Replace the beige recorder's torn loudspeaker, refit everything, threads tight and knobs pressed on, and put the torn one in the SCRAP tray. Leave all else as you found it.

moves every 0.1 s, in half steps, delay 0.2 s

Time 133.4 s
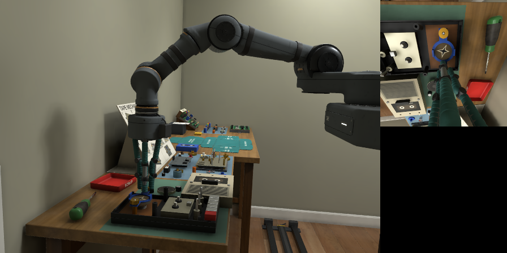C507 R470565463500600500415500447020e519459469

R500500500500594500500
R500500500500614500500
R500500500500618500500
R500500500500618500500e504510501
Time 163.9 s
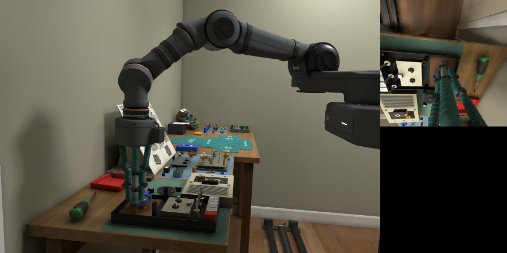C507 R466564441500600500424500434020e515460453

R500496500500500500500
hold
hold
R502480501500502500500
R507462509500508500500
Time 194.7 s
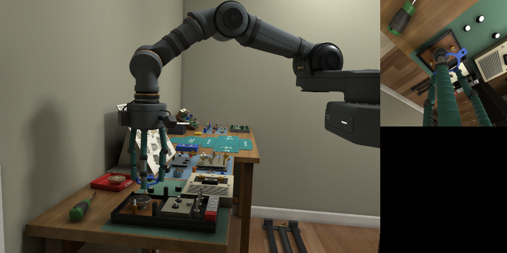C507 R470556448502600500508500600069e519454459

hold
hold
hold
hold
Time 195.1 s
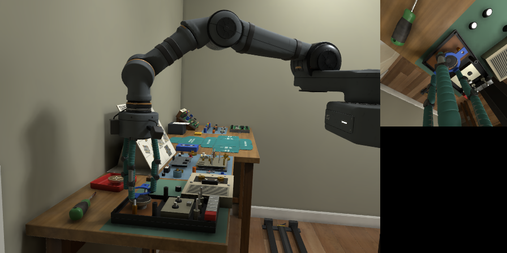C507 R467561447500600500516500599069e517458458

R502500501
hold
hold
hold
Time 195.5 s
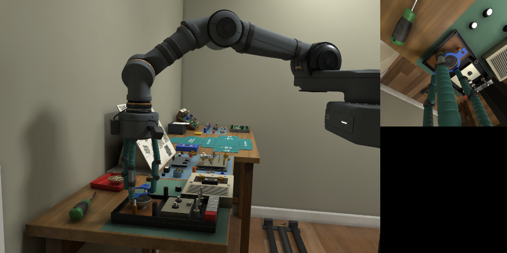C507 R467562447500600500516500599069e517458458

R500506500500498500500
R503512499
R503516499500498500500
R502516501
R500516500
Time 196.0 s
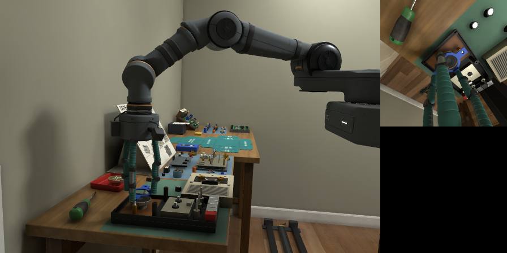C507 R467563447500600500515500599069e517459458

R500514500e501518503
R500508500500500500505e504512501
hold
R503500499500500500507
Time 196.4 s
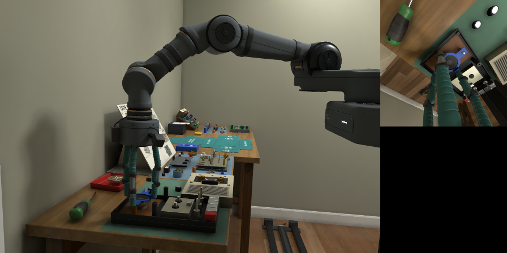C507 R467566447500600500515500599069e517462458

R500500500
hold
hold
hold
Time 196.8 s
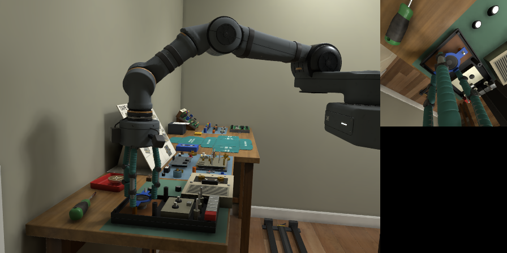C507 R467566447500600500515500599069e517462458

hold
R500500500500500500510
R500500500500500500509
hold
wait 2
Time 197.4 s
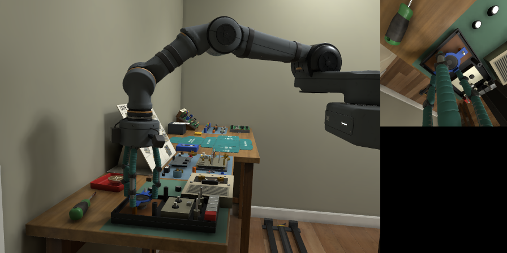C507 R467566447500600500515500599076e517462458

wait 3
R500484500
R502462501
R513436511
R526424527500500500460
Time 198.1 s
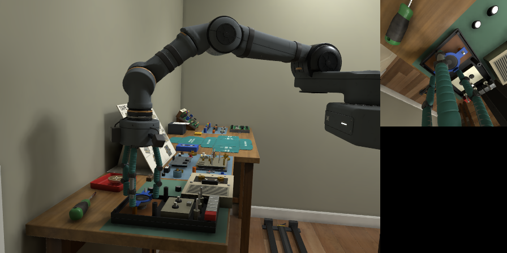C507 R467565447500600500515500599079e517461458

R551450553500500500460
R572488571501500498460
R581510581499500497460
R581516581499500497467
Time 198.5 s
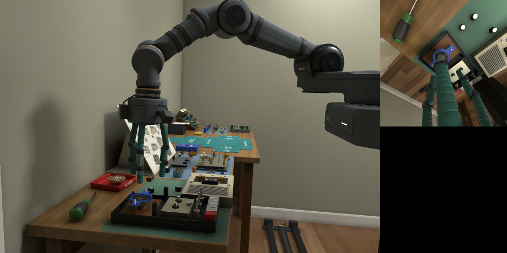C507 R473552453499600500514500599073e524449463

R581516581
R581516581
R581516581
R581516581
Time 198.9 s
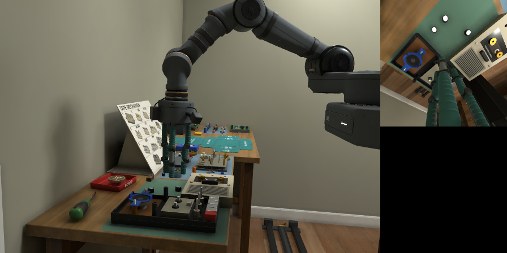C507 R491555470499600499514501599039e536443475

R579516580
R579516580
R578516578
R574514572503500499500e552504545
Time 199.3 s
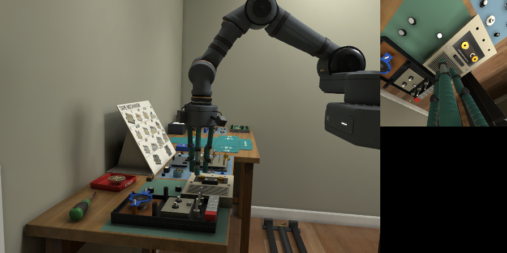C507 R509558488500600499515501599033e547439487

R555512554
R536506535
R515504516
R502502505
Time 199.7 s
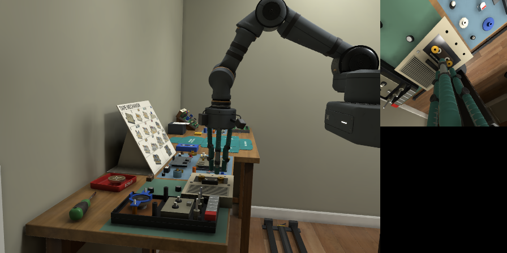C507 R525561503499600500514500599033e558439496

hold
hold
hold
hold
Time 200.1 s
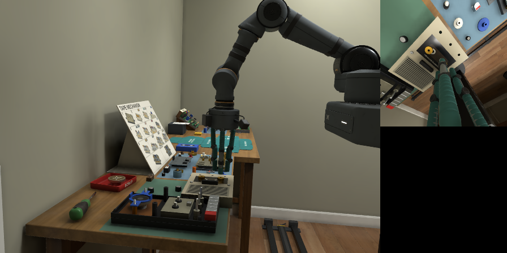C507 R527562505500600500514500599033e559439498

R500514500
R502526501
R501532503
R499530502
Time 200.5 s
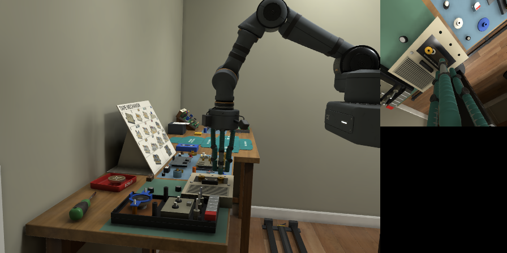C507 R527564505500600500514500599033e558441498

R500518500
hold
hold
R502500501500500500480
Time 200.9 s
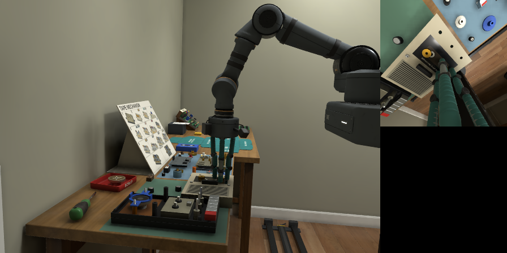C507 R527569505500600500514500599032e556444498

hold
R500500500
hold
hold
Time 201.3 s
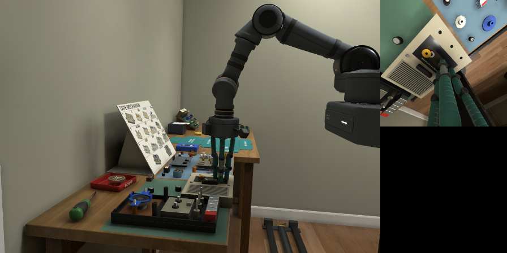C507 R527569505500600500514500599025e556444498

hold
hold
hold
R497480497500496500500
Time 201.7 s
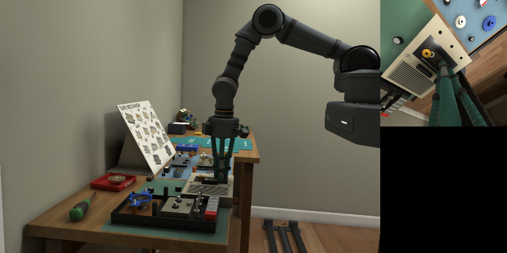C507 R527569505500600500514500599020e556444498

R490464488500486500490
R465468462500456500500
R441480436500426500500
R425488421501410498500
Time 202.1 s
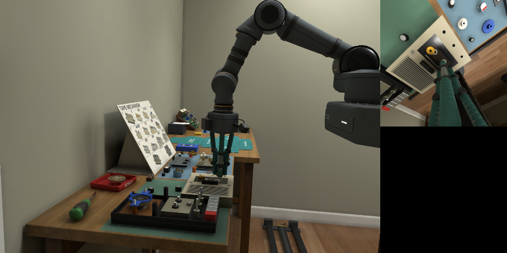C507 R526564503500600500505500600020e557441497

R424494417501406498500
R426496417500404500500e454514447
R425494419499404502500e453518449
R423494419499404502500e453518449
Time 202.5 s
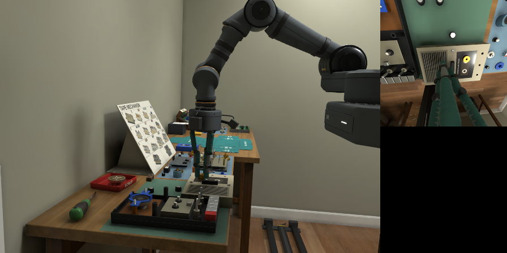C507 R507562484501600500434501575020e544442484

R423494419501404503500
R425496419501404503500
R423494419501404503500
R423496419499404502500
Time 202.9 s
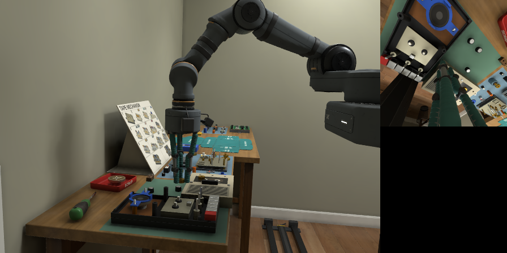C507 R492560468500600500402500520020e535445475

R423496419499404502500
R425494419501406503500
R431496426501412503500
R452508446501438503500
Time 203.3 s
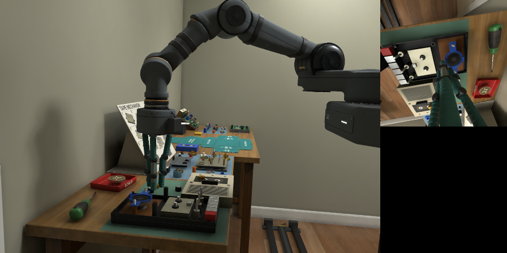C507 R475559451501600499414500449020e523450463

R474518471501466503500
R490514492499484502500
Re502512505
hold
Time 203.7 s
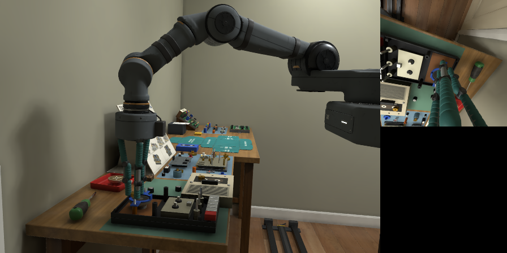C507 R466562441500600500441500419020e515456453

hold
hold
hold
hold
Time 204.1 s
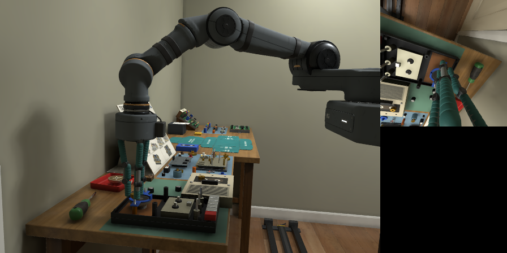C507 R466562441500600500441500419020e515458454

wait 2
R498508499
R500514500
R500516500
R500514500
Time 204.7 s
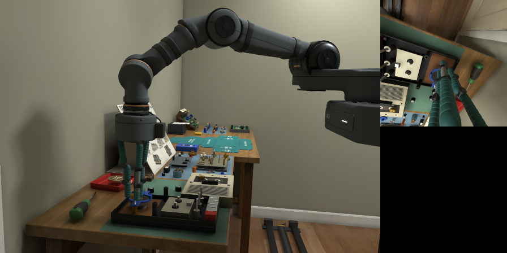C507 R466563441500600500441500419020e515458453

R500510500
hold
hold
R500502500500548500500
R500502500500596500500
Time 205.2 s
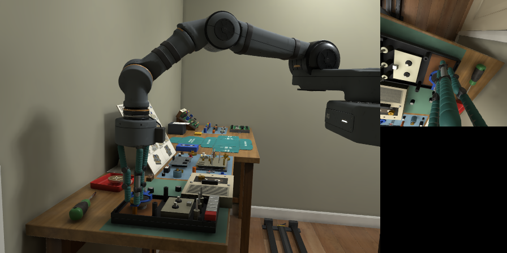C507 R466565441500600500441500419020e515460453

R500502500500614500500
R500502500498614499500
R500502500498614499500e502512505
R500502500498614499500
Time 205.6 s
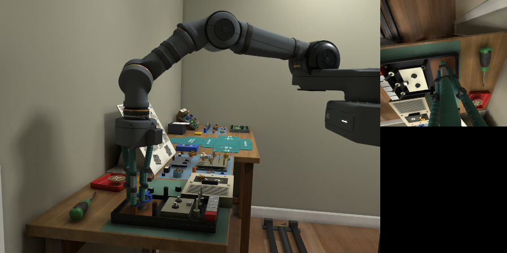C507 R466565441500600500407500464020e515460453

R500502500497614501500
R500502500498614499500
R500502500498614499500
R500502500497612501500
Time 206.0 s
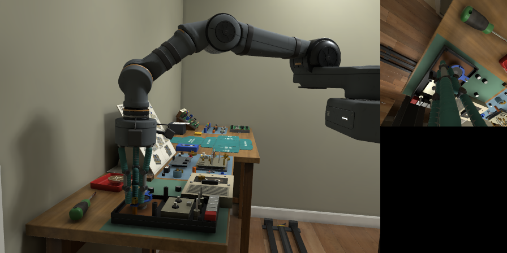C507 R466565441500600500412500548020e515461453

R500502500497612501500
R500502500498614499500e505512504
R500502500498614499500
R500502500497614501500
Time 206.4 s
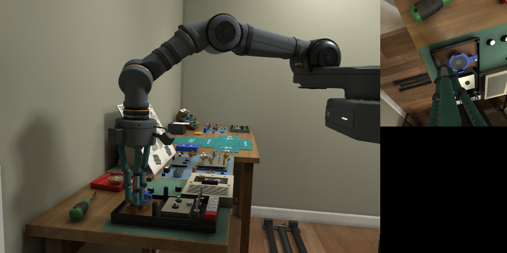C507 R466565441500600500479500598020e515462454

R500502500498614499500
R500502500498614499500
R500502500500614500500e505510504
R500502500500614500500
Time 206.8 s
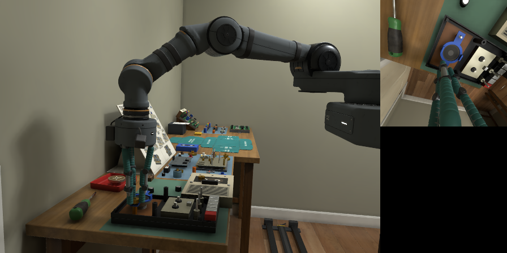C507 R466565441500600500561500579020e516463454

R500502500497614501500
R500502500497614501500
R500502500498614499500
R500502500498614499500
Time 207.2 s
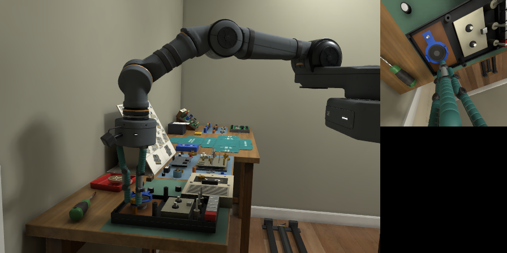C507 R466565441500600500600500504020e517465454

R500502500498614499500e503512503
R500502500498606499500
R500502500500564500500
R500502500500522500500
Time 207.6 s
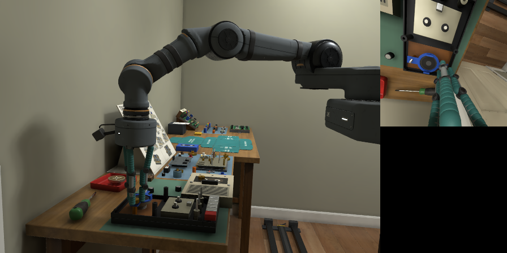C507 R466565441500600500568500427020e517466455

hold
hold
R500502500500500500510
R500500500500492500508
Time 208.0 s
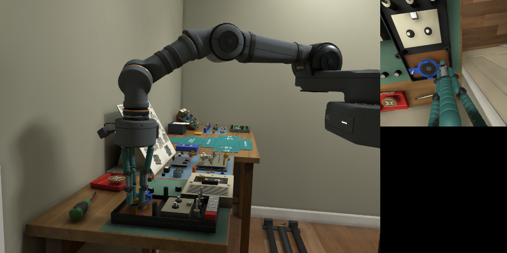C507 R466565441500600500544500410020e518467455

R500500500500450500500
R500500500500408500500
R500500500500390500500
R498498499500388500500e498494499
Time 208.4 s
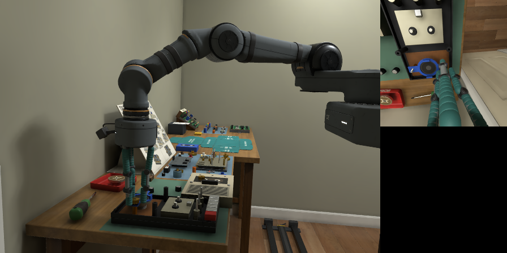C507 R466565441500600500558500418028e517466455

R500498500500386500500
R500500500502386501500
R500500500502386501500
R500500500500386500500e499500502
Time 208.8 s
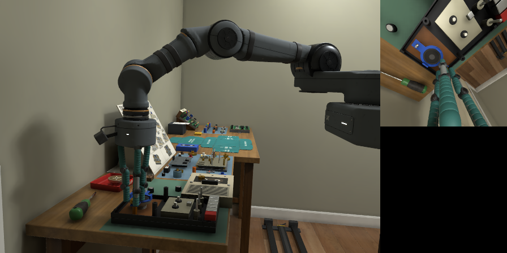C507 R466565441500600500599500489028e517465455

R500500500500386500500
R500500500500388500500
R500500500502388501500
R500500500502386501500
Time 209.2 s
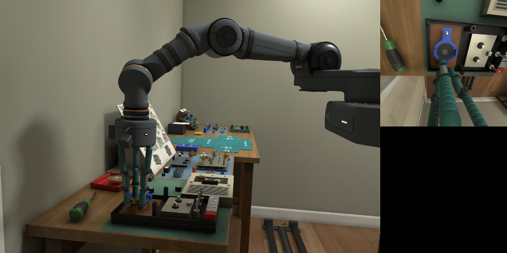C507 R466565441500600500572500569028e516464454

R500500500500386500500
R500500500501386498500
R500500500502386501500e500504500
R500500500502386501500
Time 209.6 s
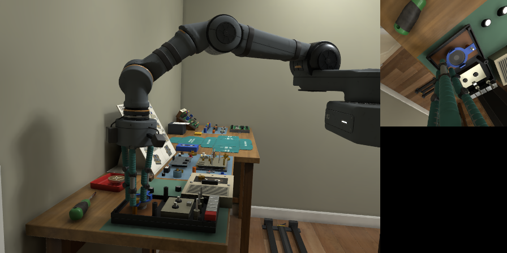C507 R466565441500600500495500600028e516462454

R502500501500386500500
R500502500500386500500
R498500499502388501500
R500500500502388501500
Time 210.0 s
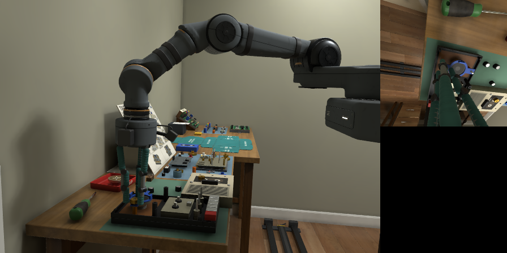C507 R466565441500600500420500560028e515462454

R500500500502386501500e497500497
R500500500502386501500
R500500500503386499500
R498498499501394498484
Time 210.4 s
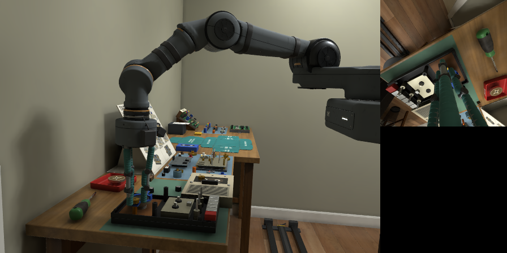C507 R466565441500600500402499479028e515460453

R502500501500434500500
R502500501500484500500
R501500503500546500500e503508503
R500500500500592500500
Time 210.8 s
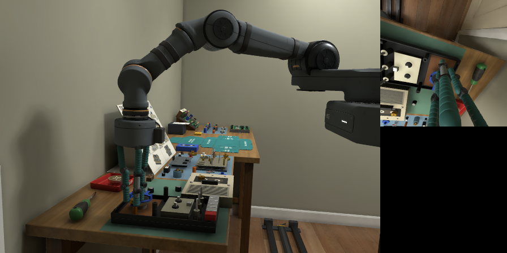C507 R466565441500600500440500420024e514459453

R500500500500610500500
R500500500498614499500
R500500500498616499490
R500500500498614499500e504510506
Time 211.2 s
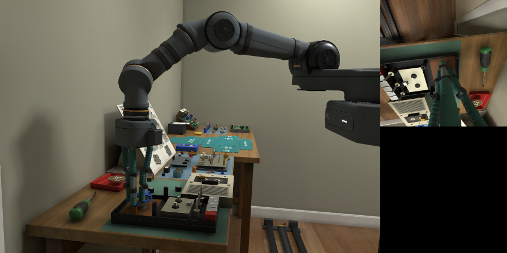C507 R466565441500600500407500463020e515460453

R500500500498614499500
R500500500497614501500
R500500500499614502500
R500500500498614499500
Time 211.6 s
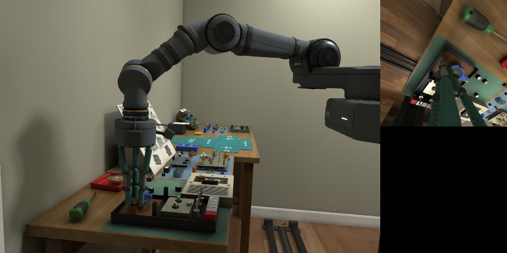C507 R466565441500600500412500548020e515462453

R500500500498614499500
R500500500500614500500e508510503
R500500500500614500500
R500500500497612501500
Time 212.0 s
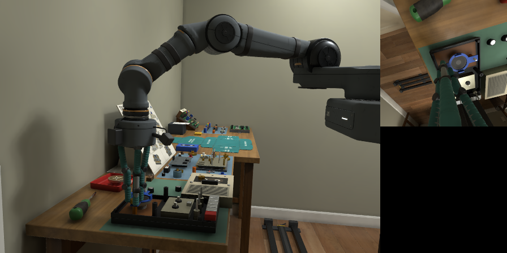C507 R466565441500600500490500600020e516463454

R500500500497612501500
R500500500498614499500
R500500500498614499500
R500500500500614500500
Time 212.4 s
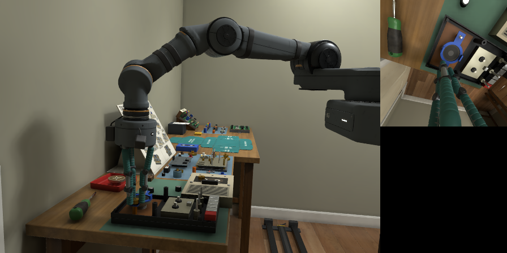C507 R466565441500600500561500579020e516464454

R500500500500614500500e508510503
R500500500500614500500
R500500500498614499500
R500500500497614501500
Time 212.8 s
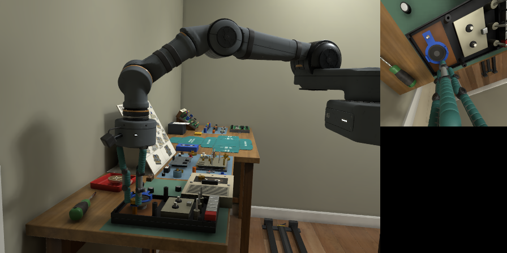C507 R466565441500600500600500504020e517465454

R500500500499614502500
R500500500500606500500
R500500500498566499500
hold
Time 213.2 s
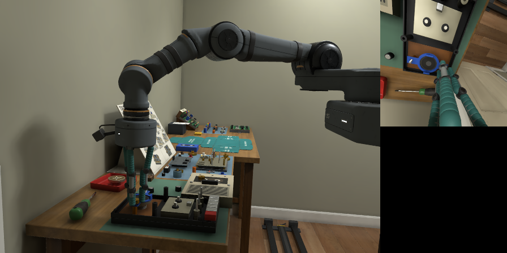C507 R466566441500600500568500427020e517466455

hold
R500500500500500500500
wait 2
R500500500500500500510
R500500500500492500508
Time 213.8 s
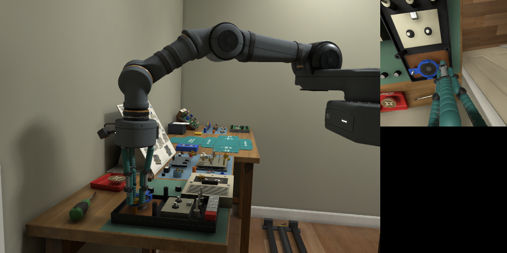C507 R466566441500600500544500410020e517466455

R500500500500452500500e500500500
R500500500500410500500
R500500500502390501500
R498498499502386501500
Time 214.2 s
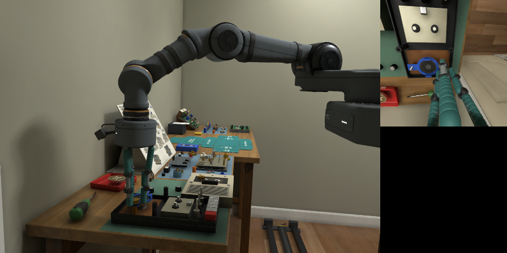C507 R466566441500600500565500424028e517466455

R500500500500386500500
R500500500500386500500e499502502
R500500500502386501500
R500500500502386501500
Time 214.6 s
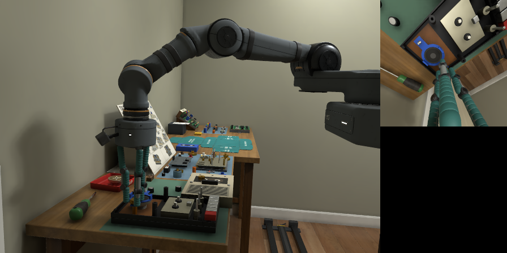C507 R466566441500600500600500500028e516464454

R500500500500386500500
R500500500500388500500
R500500500500388500500
R500500500502386501500
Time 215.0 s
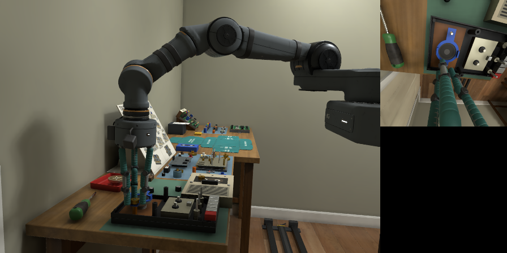C507 R466565441500600500565500576028e516463454

R500500500502386501500e500502500
R500500500500386500500
R500500500500386500500
R500502500503386499500
